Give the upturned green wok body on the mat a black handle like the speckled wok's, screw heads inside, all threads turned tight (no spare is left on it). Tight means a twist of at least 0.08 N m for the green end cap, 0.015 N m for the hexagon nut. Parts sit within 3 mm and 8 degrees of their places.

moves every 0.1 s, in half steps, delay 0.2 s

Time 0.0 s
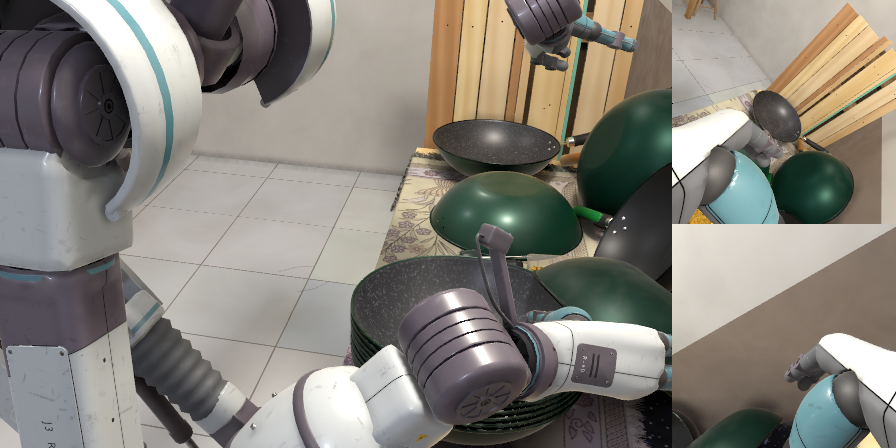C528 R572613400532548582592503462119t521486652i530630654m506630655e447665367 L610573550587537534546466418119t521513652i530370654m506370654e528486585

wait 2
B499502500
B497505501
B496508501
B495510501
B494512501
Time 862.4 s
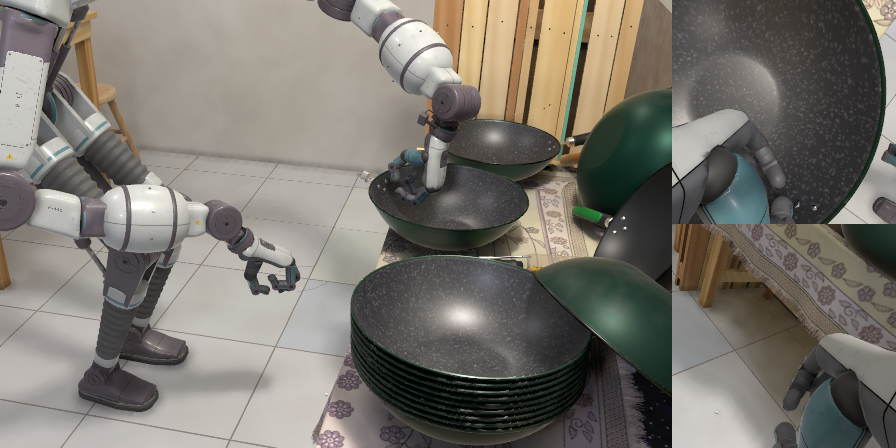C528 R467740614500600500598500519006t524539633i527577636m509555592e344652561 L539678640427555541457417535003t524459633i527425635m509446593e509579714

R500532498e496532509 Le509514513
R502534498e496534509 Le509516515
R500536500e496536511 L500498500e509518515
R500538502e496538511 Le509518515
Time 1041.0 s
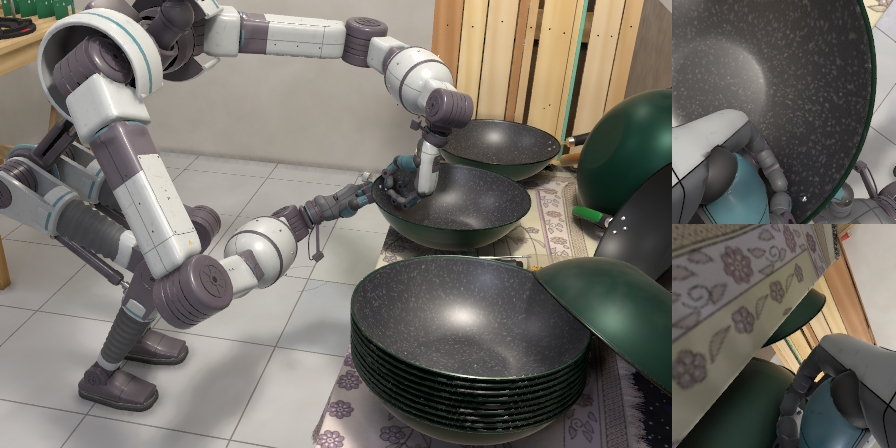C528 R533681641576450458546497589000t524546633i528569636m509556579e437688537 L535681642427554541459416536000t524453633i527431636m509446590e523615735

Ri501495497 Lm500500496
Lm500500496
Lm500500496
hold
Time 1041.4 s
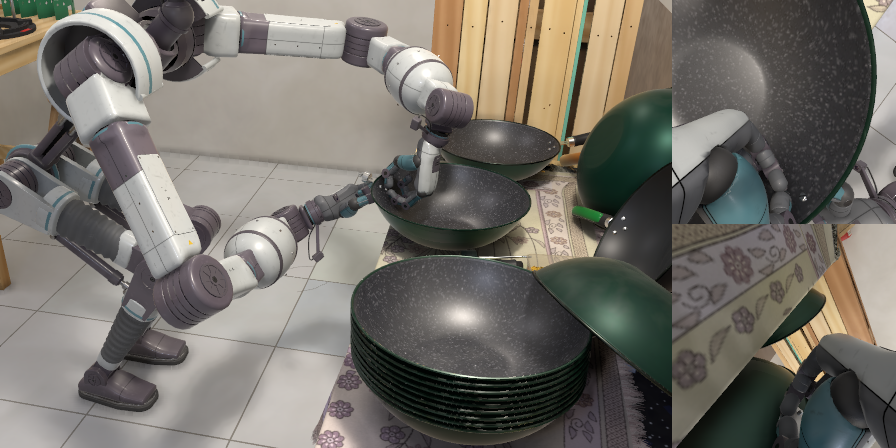C528 R533681641576450458546497589000t524546633i528569636m509556579e437688537 L535681642427554541459416536000t524453633i527431636m509446586e523615735

Li501506497m500500496
hold
hold
Lt500496498m500498498
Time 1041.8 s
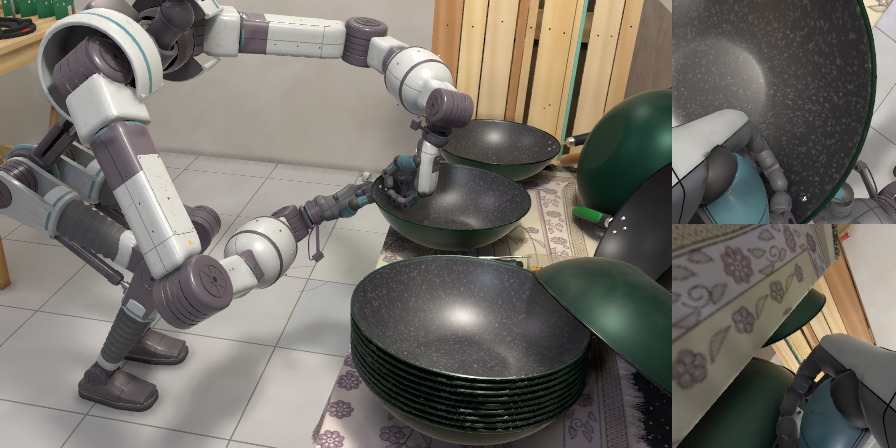C528 R533681641576450458546497589000t524546633i528569636m509556579e437688537 L535681642427554541459416536000t524453633i527431636m509446581e523615735

hold
hold
Lt501497498i501503498m500501502
Lt500503500i501496500m500501503
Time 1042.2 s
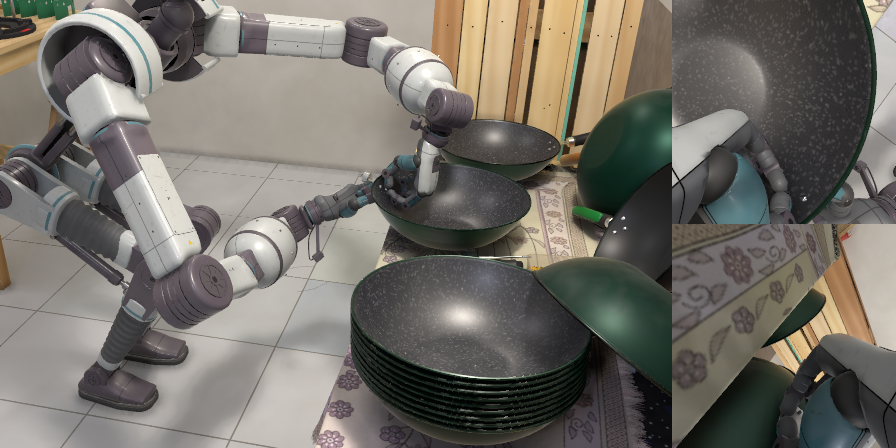C528 R533681641576450458546497589000t524546633i528569636m509556579e437688537 L535681642427554541459416536000t524453633i527431636m509444579e523615735

Lt500505500i501495500m500501504
Li500496500m500500504
Li499498500
Lt501501500m500500503
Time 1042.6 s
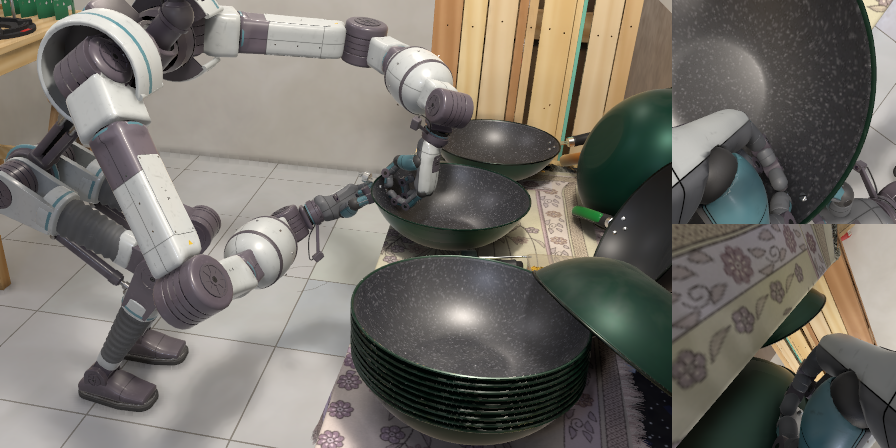C528 R533681641576450458546497589000t524546633i528569636m509556579e437688537 L535681642427554541459416536001t524457633i528427635m509445583e523615735

Lt501500500
Lt501497500i500502500m500500502
Lt501493499i501506499
Lt501490498i501509498m500500501
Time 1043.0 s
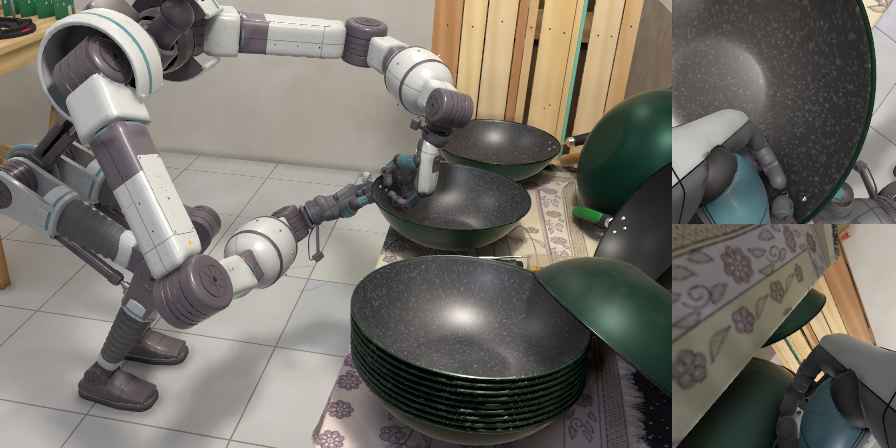C528 R533681641576450458546497589000t524546633i528569636m509556579e437688537 L535681642427554541459416536000t525457633i527427635m509445586e523615735

Lt499492498i501508498m500500501
hold
Lt498496498i501505498m500500501
R500498500 Lt498497499i502505499
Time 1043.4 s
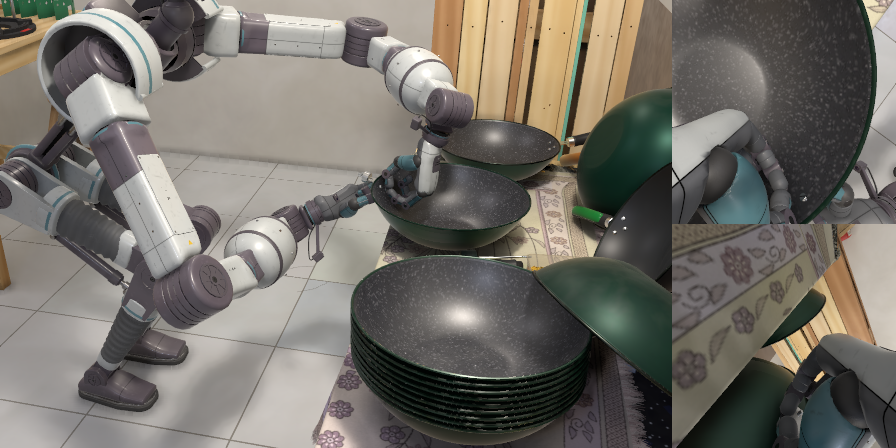C528 R533681641576450458546497589000t524546633i528569636m509556579e437688537 L536681642427554541459416536000t525450632i528433635m509445587e523615735

Lt498496499i503505499
Lt497495499
Lt497495499i502506498
Lt497495499i501506498
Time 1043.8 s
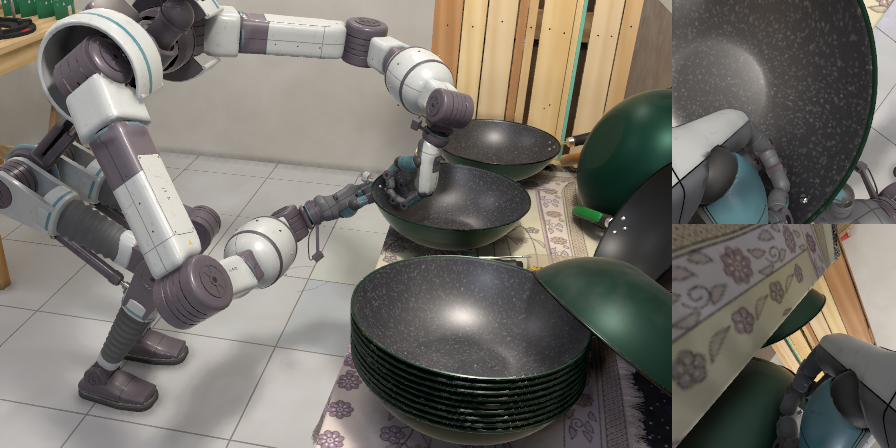C528 R533681641576450458546497589000t524546633i528569636m509556579e437688538 L536681642427554541459416536000t522448632i531434636m509445587e523615735

Lt499495499i501506498
Lt496502501i503501500
Rt502503499i500497498m500499501 Lt494504501i505498500m500500501
Rm500499502 Lt493505501i504497500
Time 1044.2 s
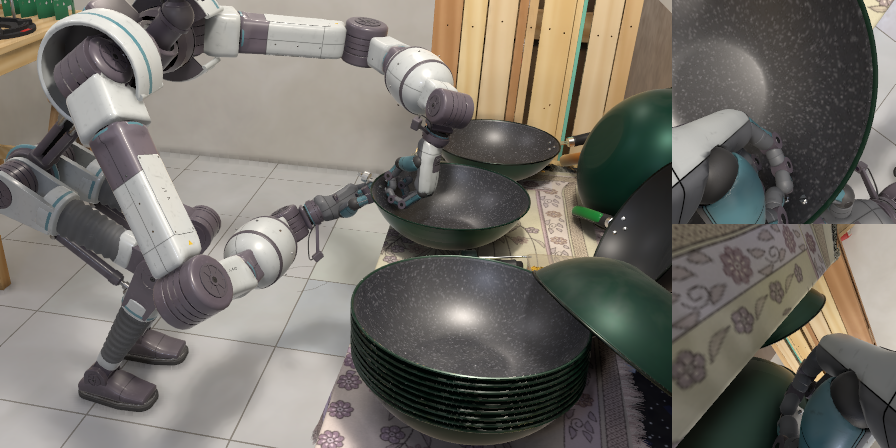C528 R533681641576450458546497589000t524547633i528569635m509556579e437688538 L535681642427554541459416536000t518446632i535436636m509445587e523615735

Rm500499503 Lt497506501i502495500
Lt503507500i497494500
Lt509508500i492493500
Rm500500502 Lt511506500i490495500
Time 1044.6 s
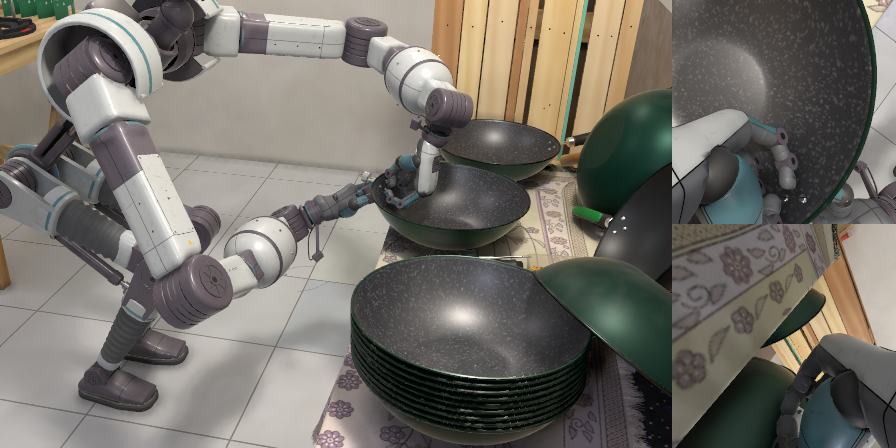C528 R533681641576450458546497589000t524547633i527569635m509555582e437688538 L535681642427554541459416536000t515453633i536430636m509445588e523615736

Lt508502500i493499500
Lt505496499i497504499
Lt502491498i500508498
Lt501491498i501509498
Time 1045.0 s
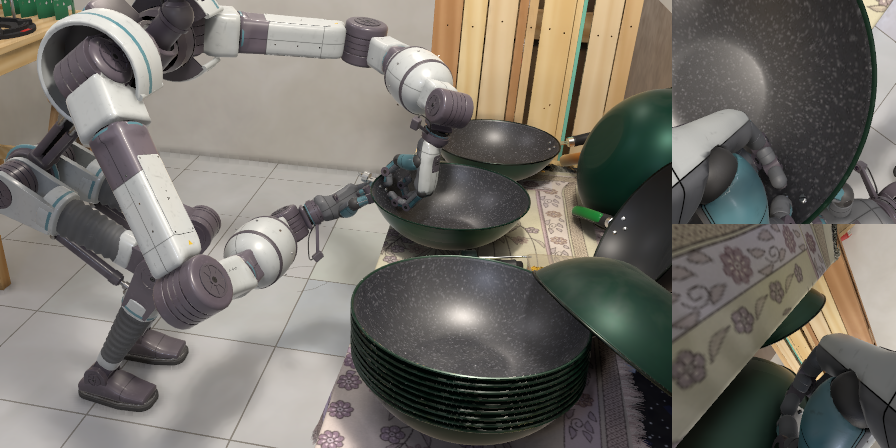C528 R533681641576450458546497589000t524547633i527569635m509555583e437688538 L535681642427554541459416536000t525456633i527428635m509445588e523615736

Lt499494499
hold
Lt498496499i502504499
Lt497496499
Lt497495499i503504499
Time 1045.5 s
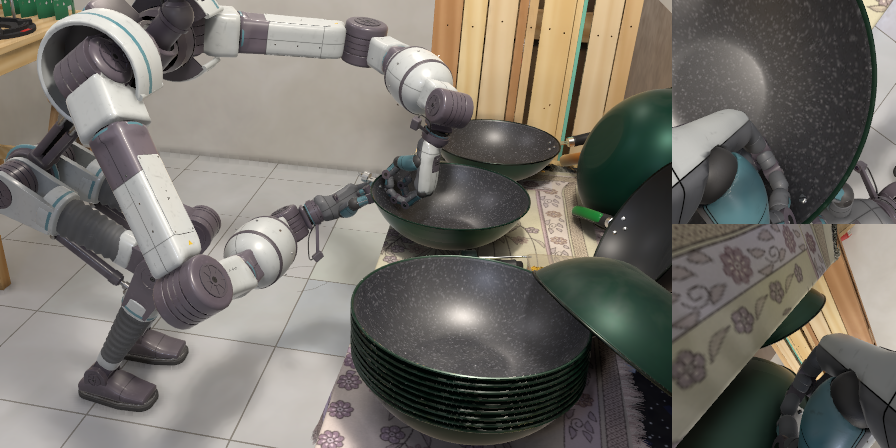C528 R533681641576450458546497589000t524547633i527569635m509555583e437688538 L535681642427554541459416536000t524450632i528434635m509445588e523615735

Lt497494498i503505498
Lt497494498i502505498
Lt498494499i501505498
Li500505498
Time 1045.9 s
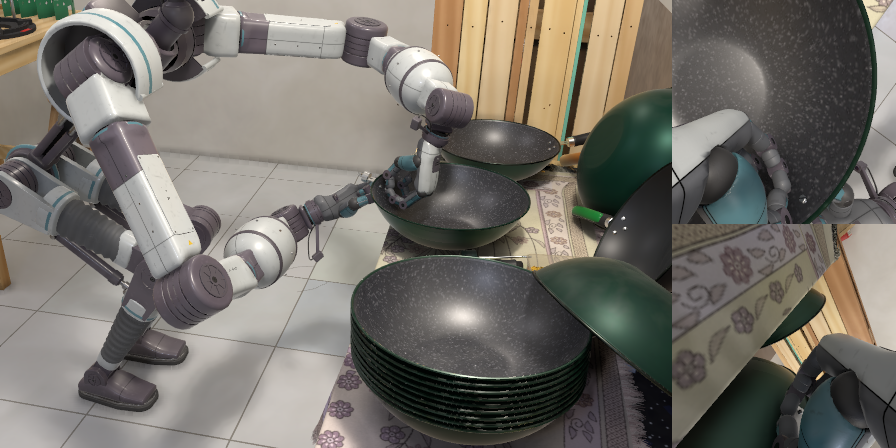C528 R533681641576450458546497589000t524547633i527569635m509555583e437688538 L535681642427554541459416536000t521448632i532435635m509445588e523615735

Lt495503501i504498501
Lt493505501i505496501
Lt494506501i504495501
Lt500507501i499493501
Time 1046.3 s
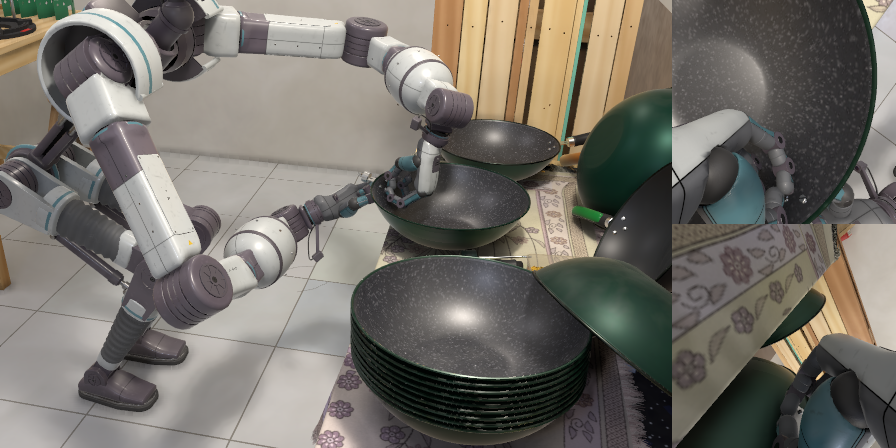C528 R533681641576450458546497589000t524547633i527569635m509555583e437688538 L535681642427554541459416536000t517446632i535437635m509445588e523615735

Lt507508500i494493500
Lt511507500i490494500
Lt510504500i492497500
Lt506498499i495502499
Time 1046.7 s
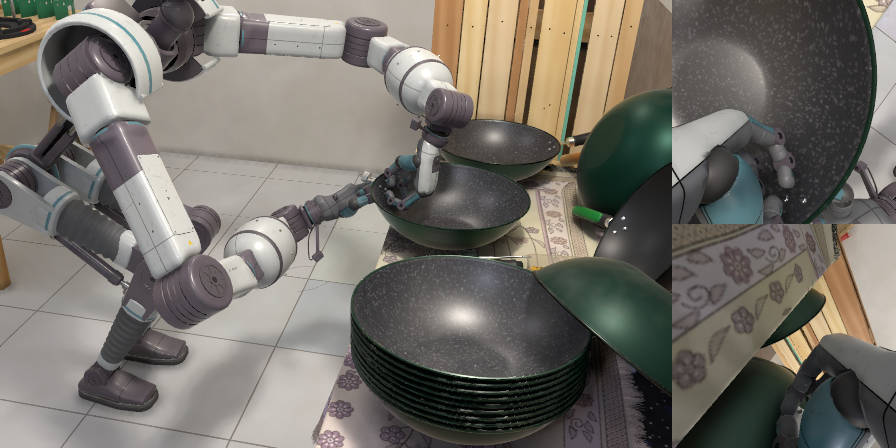C528 R533681641576450458546497589000t524547633i527569635m509555583e437688538 L535681642427554541459416536000t517455633i533428636m509445588e523615735

Lt503493498i499507498
Lt502490498i501509498
Lt499493498i501508498
hold
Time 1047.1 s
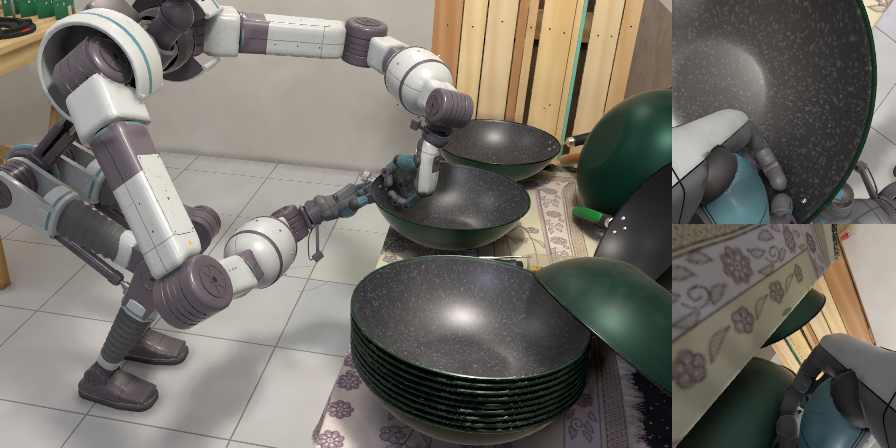C528 R533681641576450458546497589000t524547633i527569635m509555583e437688538 L535681642427554541459416536000t526452632i528432634m509445588e523615735

Lt498497499i501504499
Lt498496499i502504499
Lt497495499i503504499
Lt497494499i503504499
Lt497494499i502505499
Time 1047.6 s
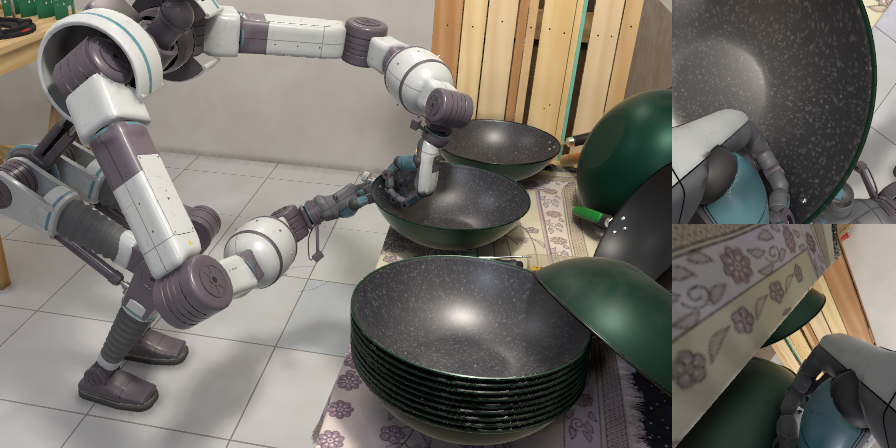C528 R533681641576450458546497589000t524547633i527569635m509555583e437688538 L535681642427554541459416536000t524450632i529434635m509445588e523615735

Lt498494499
Li501505498
Lt495501501i503499501
Lt493504501i505497501
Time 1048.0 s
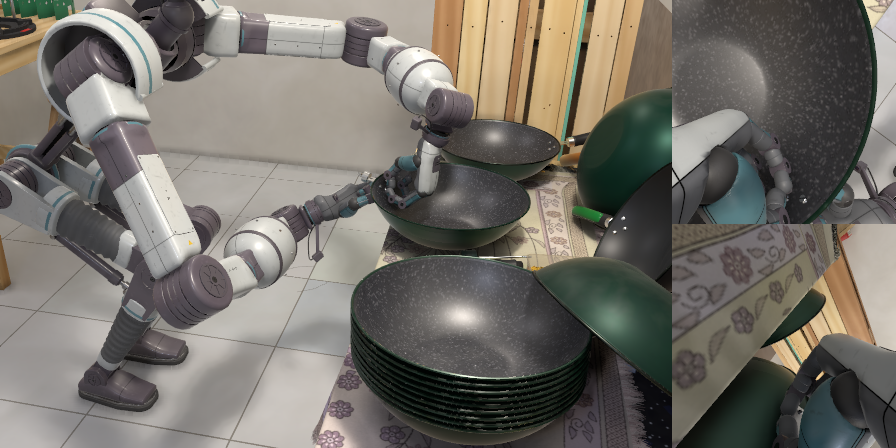C528 R533681641576450458546497589000t524547633i527569635m509555583e437688538 L535681642427554541459416536000t519446632i533436635m509445588e523615735

Li504496501
Lt498506500i502494501
Lt504507500i496493500
Lt510508500i492493500
